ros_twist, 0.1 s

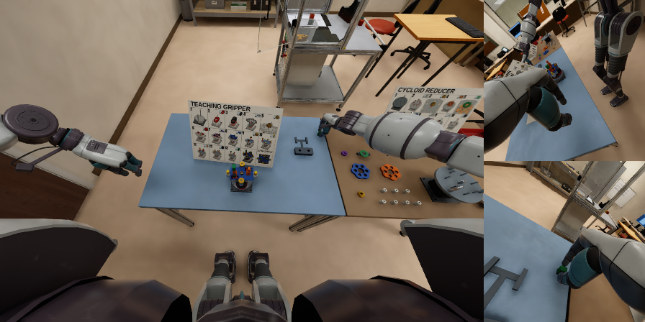R 703 -456 27, 6 -1 -100, 99 -14 6, 7, tips 22 40 154, 23 80 155, 8 54 93. L 350 398 226, 0 0 -100, 0 100 0, 13, tips 22 -35 153, 23 -81 155, 9 -54 92. Base. Head 0 60. Camera 98 0 748, 50 0 -87, 0 -100 0

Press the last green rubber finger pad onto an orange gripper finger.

right_twist: {linear: {x: 0.000, y: 0.000, z: 0.000}, angular: {x: 0.00, y: 0.00, z: 0.00}}
right_gripper: {position: 0.000}
right_thumb: {thumb_x: 0.000, thumb_y: 0.014, thumb_z: 0.010}
right_index: {index_x: 0.011, index_y: -0.034, index_z: 0.006}
right_middle: {middle_x: 0.000, middle_y: 0.000, middle_z: 0.000}
left_twist: {linear: {x: 0.000, y: 0.000, z: 0.000}, angular: {x: 0.00, y: 0.00, z: 0.00}}
left_gripper: {position: 0.013}
left_thumb: {thumb_x: 0.000, thumb_y: 0.000, thumb_z: 0.000}
left_index: {index_x: 0.000, index_y: 0.000, index_z: 0.000}
left_middle: {middle_x: 0.000, middle_y: 0.000, middle_z: 0.000}
cmd_vel: {linear: {x: 0.000, y: 0.000}, angular: {z: 0.00}}
head: {pan: 0.00, tilt: 0.00}
